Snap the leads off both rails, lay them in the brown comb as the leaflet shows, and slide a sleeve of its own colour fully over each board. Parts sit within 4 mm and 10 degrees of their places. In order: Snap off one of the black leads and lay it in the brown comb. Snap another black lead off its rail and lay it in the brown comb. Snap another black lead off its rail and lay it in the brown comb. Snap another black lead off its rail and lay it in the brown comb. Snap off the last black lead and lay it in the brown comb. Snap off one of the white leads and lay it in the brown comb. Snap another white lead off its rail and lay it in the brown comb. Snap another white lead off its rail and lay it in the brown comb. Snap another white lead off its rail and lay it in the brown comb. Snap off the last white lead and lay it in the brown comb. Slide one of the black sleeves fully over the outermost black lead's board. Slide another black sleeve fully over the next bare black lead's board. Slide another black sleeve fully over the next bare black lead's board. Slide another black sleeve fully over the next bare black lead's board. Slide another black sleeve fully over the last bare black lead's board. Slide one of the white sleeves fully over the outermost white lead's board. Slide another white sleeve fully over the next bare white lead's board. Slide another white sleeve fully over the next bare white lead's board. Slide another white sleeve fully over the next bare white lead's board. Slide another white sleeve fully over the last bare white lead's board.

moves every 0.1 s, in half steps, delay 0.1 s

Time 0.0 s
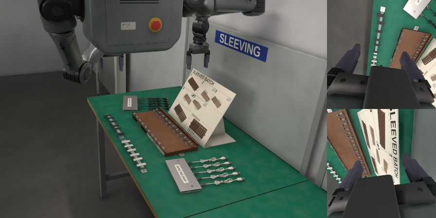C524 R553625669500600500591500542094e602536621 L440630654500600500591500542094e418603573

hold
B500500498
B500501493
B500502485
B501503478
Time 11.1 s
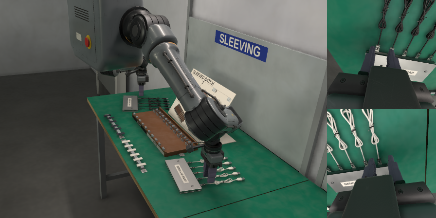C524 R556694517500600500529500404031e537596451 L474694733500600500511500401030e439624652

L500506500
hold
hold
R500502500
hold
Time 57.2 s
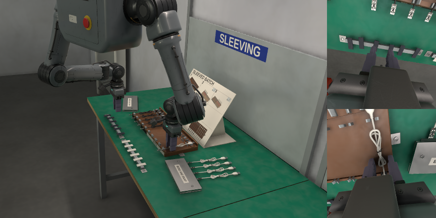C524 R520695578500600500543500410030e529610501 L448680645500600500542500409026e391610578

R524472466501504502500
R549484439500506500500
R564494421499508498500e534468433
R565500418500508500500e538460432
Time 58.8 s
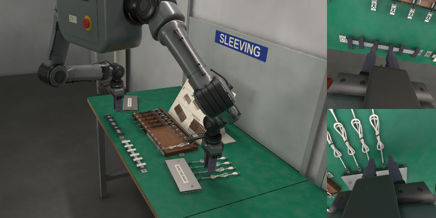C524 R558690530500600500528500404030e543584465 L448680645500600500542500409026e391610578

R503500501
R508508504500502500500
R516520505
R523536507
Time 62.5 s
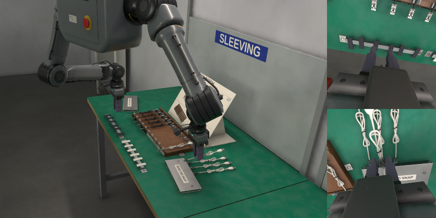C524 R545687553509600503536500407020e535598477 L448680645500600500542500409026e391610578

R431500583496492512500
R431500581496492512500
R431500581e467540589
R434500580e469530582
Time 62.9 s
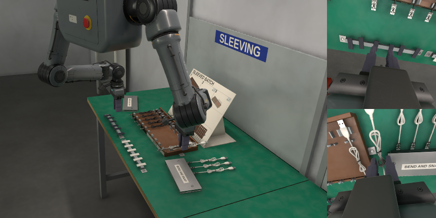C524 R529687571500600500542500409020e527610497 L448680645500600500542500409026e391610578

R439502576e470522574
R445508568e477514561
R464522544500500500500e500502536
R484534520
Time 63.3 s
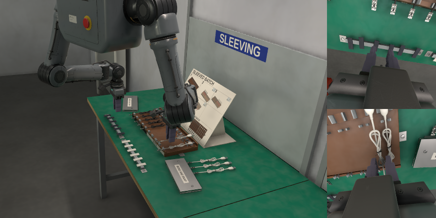C524 R516689587500600500542500409020e522613510 L448680645500600500542500409026e391610578

R497532503
R502524499502500499510
R500512500
hold
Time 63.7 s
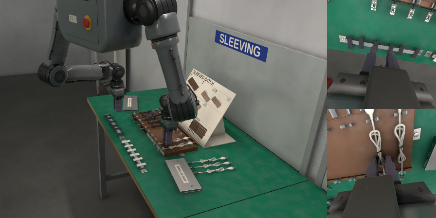C524 R515695588500600500542500409021e526612511 L448680645500600500542500409026e391610578

hold
hold
hold
hold
hold
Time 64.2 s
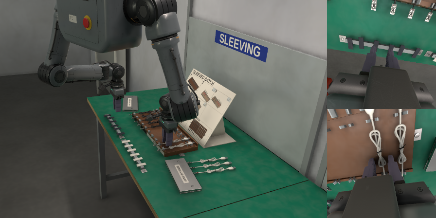C524 R515695588500600500542500409030e526612510 L448680645500600500542500409026e391610578

R501482497
R506466492
R526472466500502500500
R551484438498506501500e512490447
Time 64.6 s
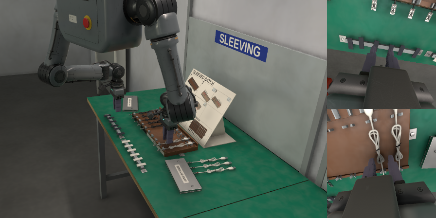C524 R518690585500600501541501409030e524612507 L448680645500600500542500409026e391610578

R566494420498508501500e527482436
R568500420500508500500
R567502418500508500500
R565502418500508500500
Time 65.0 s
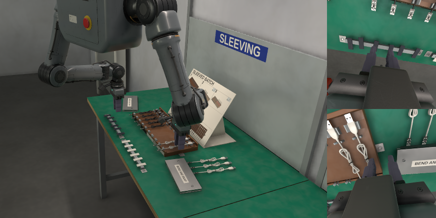C524 R533689567500600500536500407030e530607491 L448680645500600500542500409026e391610578

R567502418500506500500
R567500418500506500500
R566500420500508500500
R563502424500508500500
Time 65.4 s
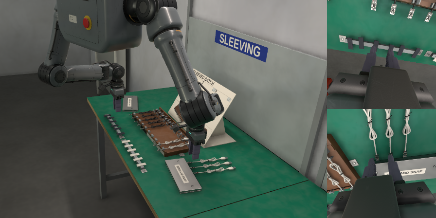C524 R548689549500600500530500405030e536598477 L448680645500600500542500409026e391610578

R548502441500506500500
R531500462
R515500482
hold
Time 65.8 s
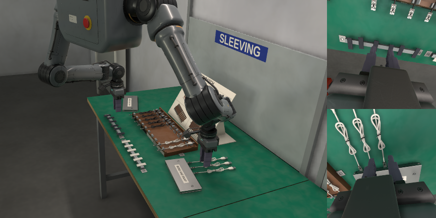C524 R555690540500600500528500404030e538592471 L448680645500600500542500409026e391610578

hold
hold
R508510504
R516522505
R523534507
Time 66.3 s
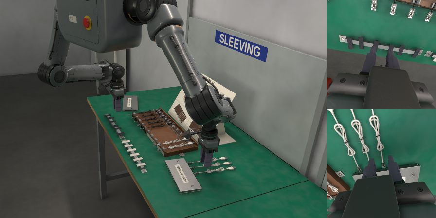C524 R557691540500600500528500404030e538593472 L448680645500600500542500409026e391610578

R523544507
R515540506
R505526502
R499514498
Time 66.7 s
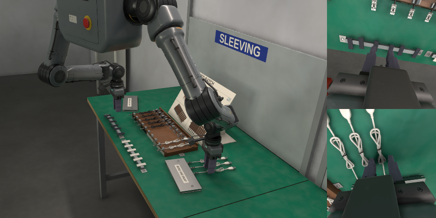C524 R561700541500600500528500404030e538596476 L448680645500600500542500409026e391610578

R499504498
hold
R502500499500500500470
R500500500
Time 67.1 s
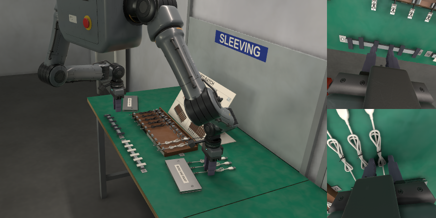C524 R561701541500600500528500404030e538596476 L448680645500600500542500409026e391610578

hold
hold
hold
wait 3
R502490499
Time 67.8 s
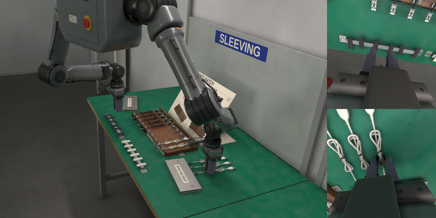C524 R561701541500600500528500404020e538596477 L448680645500600500542500409026e391610578

R502480499501502497500e508490491
R502474499503500484500
R500474500507500472500
R498478501509500471500
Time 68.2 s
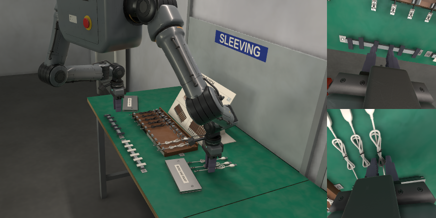C524 R561696541508600502528500404020e538592470 L448680645500600500542500409026e391610578

R498482501507500478500
R501490502504500488500
hold
R499500498
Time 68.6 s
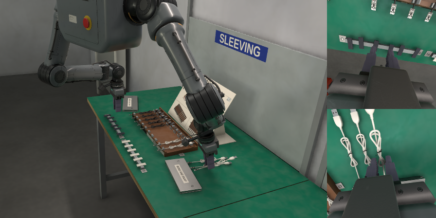C524 R561693541521598506528500404020e538589466 L448680645500600500542500409026e391610578

hold
hold
hold
R489490512499498503500
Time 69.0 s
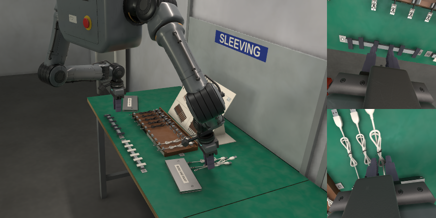C524 R561693541521598506528500404020e538589466 L448680645500600500542500409026e391610578

R477478527498496505500
R457474548495492510500
R439478568494490513500
R431488581496490512500e472560567
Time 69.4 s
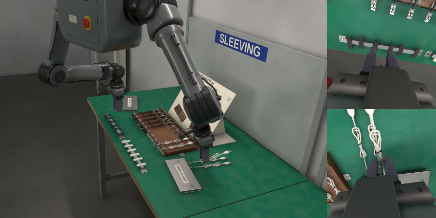C524 R552688551515599504533499406020e534596472 L448680645500600500542500409026e391610578

R427496584496492512500e468560579
R429498582496492512500e460558586
R429498582496492512500e455552590
R429500582496492512500
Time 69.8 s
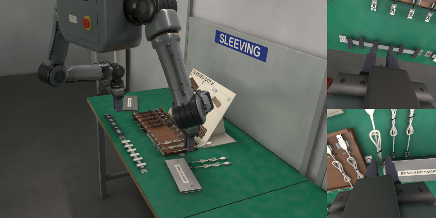C524 R536687569505600502539500408020e526608490 L448680645500600500542500409026e391610578

R429500582495492510500
R429500582496494508500
R431500583
R436502577
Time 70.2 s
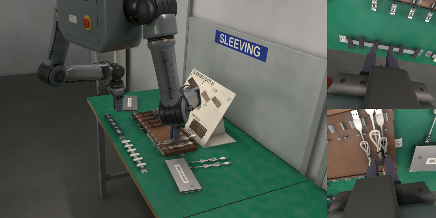C524 R520688588500600500543500410020e516614510 L448680645500600500542500409026e391610578

R443506568e502502554
R461520545
R484534520
R495534504
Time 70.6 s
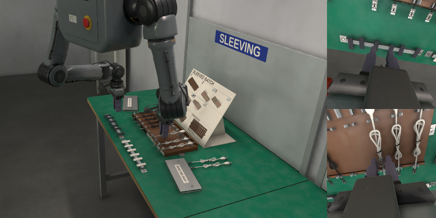C524 R511692598500600499543499410020e518614519 L448680645500600500542500409026e391610578

R500524500502500499510
R500512500
R500504500
hold
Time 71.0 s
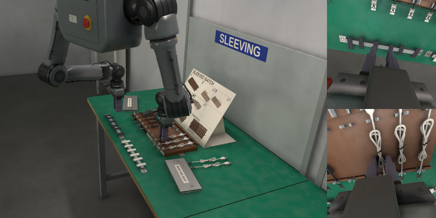C524 R510695598500600500543500410030e521614519 L448680645500600500542500409026e391610578

hold
hold
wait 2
R501482497
R508466491
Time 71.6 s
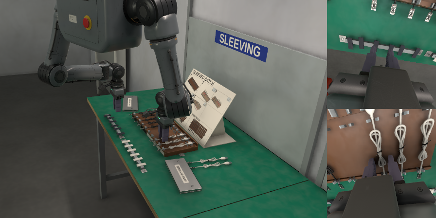C524 R511694598500600500543500410030e520614518 L448680645500600500542500409026e391610578

R528470465500504500500
R554484435500506500500e500500445
R568496420498508501500e514494436
R571500418498508501500e520488434
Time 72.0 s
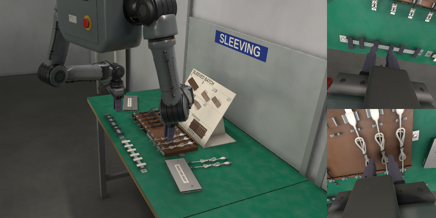C524 R521689586500600500539500408030e519614508 L448680645500600500542500409026e391610578

R569502419500508500500e523482431
R569502417500508500500e527480430
R569502417500508500500e528476433
R569502419500508500500e527472436
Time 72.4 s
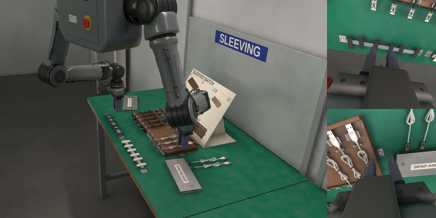C524 R537689568500600500533500406030e525609492 L448680645500600500542500409026e391610578

R569502419500508500500e526468440
R564500423500506500500e524466445
R549500441500506500500e518474460
R533502461
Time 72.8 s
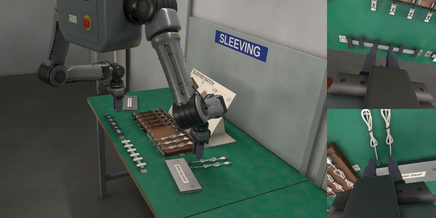C524 R551690552500600500528500404030e530602480 L448680645500600500542500409026e391610578

R515502482
hold
R500500500
hold
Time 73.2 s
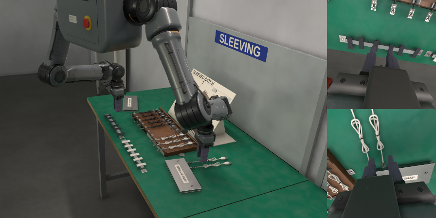C524 R552690549500600500528500404030e531601479 L448680645500600500542500409026e391610578

R503500501
R508508504
R515520506
R523534507
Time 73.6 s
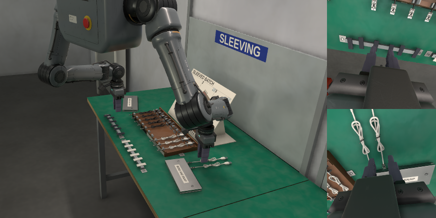C524 R554692550500600500528500404030e532602480 L448680645500600500542500409026e391610578

R525544506
R516540505
R504528501499500498500
R500514500
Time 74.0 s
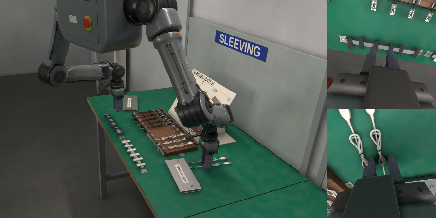C524 R558700551500600500528500404030e533603483 L448680645500600500542500409026e391610578

hold
hold
R499498498500500500470
hold
R502500499
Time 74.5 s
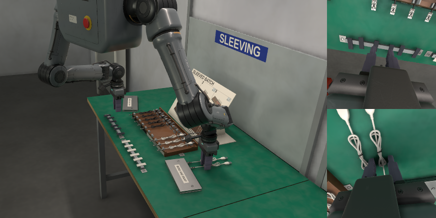C524 R558701551500600500528500404030e533603483 L448680645500600500542500409026e391610578

hold
hold
hold
hold
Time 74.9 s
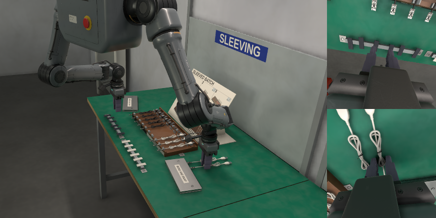C524 R558701551500600500528500404021e533603483 L448680645500600500542500409026e391610578

hold
R500490500
R500480500501500497500
R502476499504500486500
R503474501507500472500
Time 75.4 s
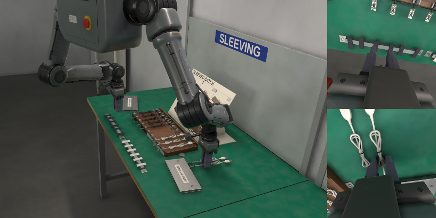C524 R558697551505600501528500404020e532601480 L448680645500600500542500409026e391610578

R498476501507500472500
R497482499507500478500
R498490501506500487500
R500496500502500495500
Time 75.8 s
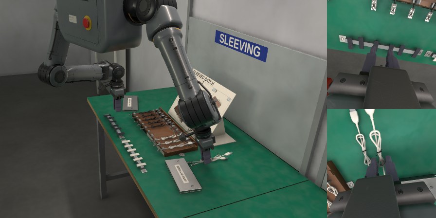C524 R558693551521598506528500404020e533596472 L448680645500600500542500409026e391610578

hold
hold
R489490512499498503500
R474478528498496507500
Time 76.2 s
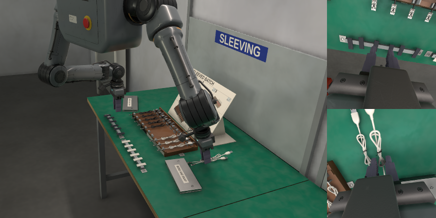C524 R557692552521598506528500404020e533596472 L448680645500600500542500409026e391610578

R454476552495492510500
R439478568494490513500e465550563
R430486579496492512500e458552576
R429496582496492512500e455550583
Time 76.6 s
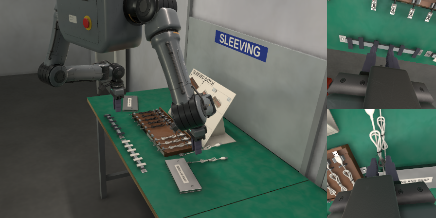C524 R545688566512599504534500406020e525606484 L448680645500600500542500409026e391610578

R425500583496492512500e452544588
R425498583495492510500e450536589
R425498583496492512500e451528591
R426500580496492512500
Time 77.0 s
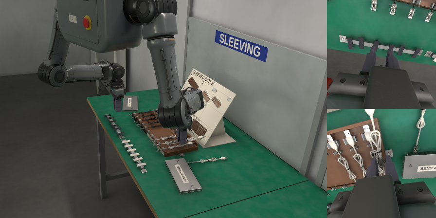C524 R528687584503600501540500408020e515614503 L448680645500600500542500409026e391610578

R429500582
R431500581
R434502578500500500500
R439506569
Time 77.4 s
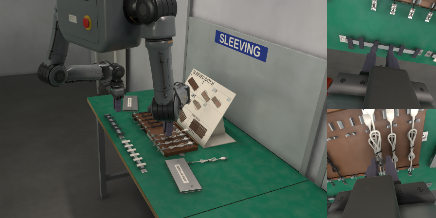C524 R512688602500600499542499409020e511615520 L448680645500600500542500409026e391610578

R459520546
R482534521
R496534506
R500524500501500502510e520496508
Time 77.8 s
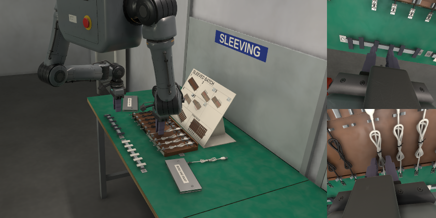C524 R506694608500600499542499409020e514614527 L448680645500600500542500409026e391610578

R500512500e514498504
hold
hold
hold
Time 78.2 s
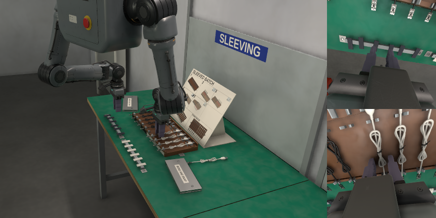C524 R506695608500600500542500409030e516614527 L448680645500600500542500409026e391610578

hold
R501482497
R508466491
R530470464500502500500
R556484434500506500500
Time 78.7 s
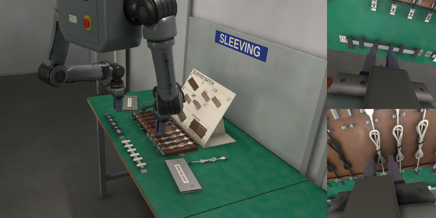C524 R508690607499600500542500409030e513615523 L448680645500600500542500409026e391610578

R571496418499508498500
R573500418499508498500
R573502418500508500500e508494436
R571502417500508500500e510492442
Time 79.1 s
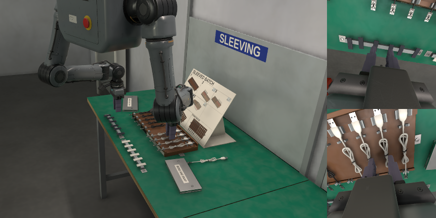C524 R523689589500600500537500407030e513615507 L448680645500600500542500409026e391610578

R573502418500508500500e509490446
R571502418500508500500e510488448
R571502418500508500500e515486451
R568502422498506501500e518484454
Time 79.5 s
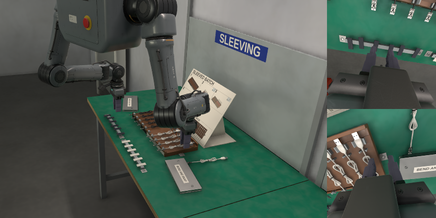C524 R539690571500600500531500405030e516612495 L448680645500600500542500409026e391610578

R553500439498504501500e516486465
R534500463500504500500e511490477
R515502482e504496488
hold
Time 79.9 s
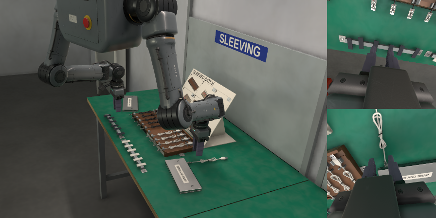C524 R550690559500600500528500404030e518610489 L448680645500600500542500409026e391610578

R500500500
hold
R501502502
R508510504
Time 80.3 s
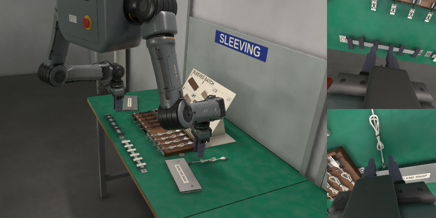C524 R550690559500600500528500404030e518610489 L448680645500600500542500409026e391610578

R516518505
R523532505
R525544506
R516540505
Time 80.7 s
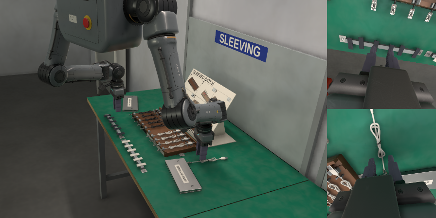C524 R554697560500600500528500404030e523609491 L448680645500600500542500409026e391610578

R505528502
R499514498
hold
hold
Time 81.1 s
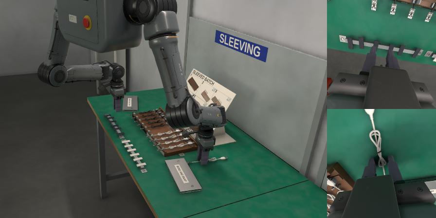C524 R555701560500600500528500404030e524609491 L448680645500600500542500409026e391610578

R500500500499500498470
hold
hold
hold
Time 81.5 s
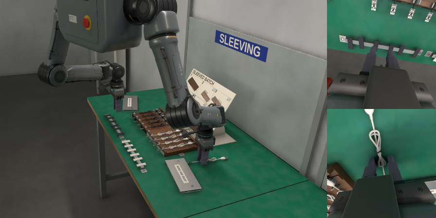C524 R555701561500600500528500404021e524609491 L448680645500600500542500409026e391610578

hold
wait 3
R500490500
R503480501501500497500
R504474501504502486500
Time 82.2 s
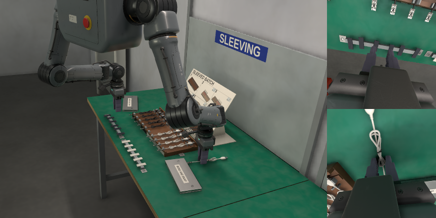C524 R555699561501600500528500404020e524609490 L448680645500600500542500409026e391610578

R503472501507500472500
R497476499507500472500
R497484499507500478500
R498490501506500487500
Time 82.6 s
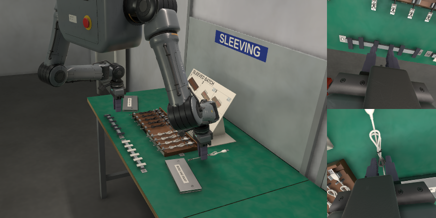C524 R555694561518598504527499404020e527603479 L448680645500600500542500409026e391610578

hold
hold
hold
R489490510497496503500
